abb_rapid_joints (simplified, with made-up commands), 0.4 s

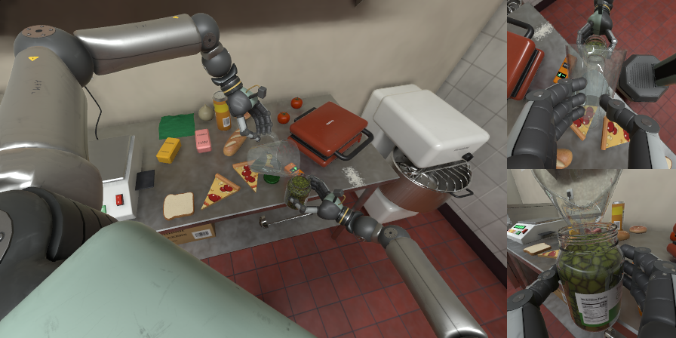R joints 33 17 -52 61 -39 35 106, 562 105 887, 15 99 -3, 99 -15 0, 76, tips 0 -48 145, 23 45 147, 0 46 146, -23 46 146. L joints 102 59 -105 88 -65 36 123, 572 275 1068, 1 -57 -82, -100 4 -4, 16, tips 0 19 144, 23 -15 146, 0 -15 146, -23 -15 146. Torso joints 802. Camera 124 40 1522, 54 31 -78, 50 -87 0
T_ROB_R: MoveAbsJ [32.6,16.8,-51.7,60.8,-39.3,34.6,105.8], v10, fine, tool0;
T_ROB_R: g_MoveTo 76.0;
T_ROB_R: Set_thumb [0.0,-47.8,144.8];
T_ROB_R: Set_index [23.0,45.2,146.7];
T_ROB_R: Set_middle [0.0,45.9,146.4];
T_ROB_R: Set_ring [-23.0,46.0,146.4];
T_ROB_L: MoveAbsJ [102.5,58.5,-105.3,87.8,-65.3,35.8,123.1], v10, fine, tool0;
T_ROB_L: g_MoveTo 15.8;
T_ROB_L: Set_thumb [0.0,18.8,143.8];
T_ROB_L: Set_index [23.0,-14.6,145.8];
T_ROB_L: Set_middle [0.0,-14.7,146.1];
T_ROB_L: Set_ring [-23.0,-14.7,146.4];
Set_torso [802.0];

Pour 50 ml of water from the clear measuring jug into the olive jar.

T_ROB_R: MoveAbsJ [32.4,17.0,-51.5,61.4,-39.3,34.4,106.0], v20, fine, tool0;
T_ROB_R: g_MoveTo 61.6;
T_ROB_R: Set_thumb [0.0,-12.1,137.2];
T_ROB_R: Set_index [23.0,25.0,144.6];
T_ROB_R: Set_middle [0.0,25.5,144.4];
T_ROB_R: Set_ring [-23.0,25.6,144.4];
T_ROB_L: MoveAbsJ [102.5,58.7,-105.2,88.0,-65.2,35.8,123.1], v10, fine, tool0;
T_ROB_L: g_MoveTo 0.7;
T_ROB_L: Set_thumb [0.0,-8.4,130.7];
T_ROB_L: Set_index [23.0,3.0,137.4];
T_ROB_L: Set_middle [0.0,2.0,139.2];
T_ROB_L: Set_ring [-23.0,1.1,140.2];
